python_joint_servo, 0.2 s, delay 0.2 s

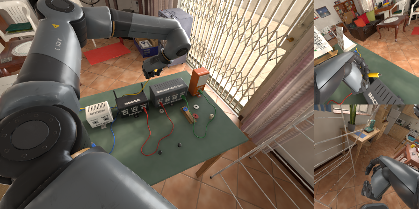R joints 92 85 -79 123 -92 115 -8, 415 -268 284, 28 -2 -96, -40 -91 -9, 7, tips 17 30 107, 25 63 109, 6 44 75, -13 40 67. L joints 89 73 -96 86 -101 103 -19, 544 376 192, 22 14 -97, 61 -79 2, 0, tips 15 -37 108, 24 -50 110, 6 -44 71, -13 -41 63. Torso joints 663. Base. Head 35 50. Camera 113 44 614, 53 37 -77, 57 -82 0
right.servo_j([1.605, 1.491, -1.384, 2.151, -1.607, 2.004, -0.140])
right.gripper.move(0.007)
right.move_thumb(0.017, 0.030, 0.107)
right.move_index(0.025, 0.063, 0.109)
right.move_middle(0.006, 0.044, 0.075)
right.move_ring(-0.013, 0.040, 0.067)
left.servo_j([1.553, 1.270, -1.671, 1.507, -1.766, 1.799, -0.329])
left.gripper.move(0.000)
left.move_thumb(0.015, -0.037, 0.108)
left.move_index(0.024, -0.050, 0.110)
left.move_middle(0.006, -0.044, 0.071)
left.move_ring(-0.013, -0.041, 0.063)
torso.move(0.663)
base.move(0.000, 0.000, 0.000)
head.move(0.611, 0.874)

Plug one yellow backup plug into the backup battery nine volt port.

right.servo_j([1.602, 1.492, -1.385, 2.151, -1.610, 2.000, -0.141])
right.gripper.move(0.008)
right.move_thumb(0.017, 0.029, 0.107)
right.move_ring(-0.013, 0.040, 0.066)
left.servo_j([1.643, 1.181, -1.778, 1.617, -1.496, 1.863, 0.082])
left.move_thumb(0.018, -0.041, 0.106)
left.move_index(0.024, -0.046, 0.107)
torso.move(0.664)
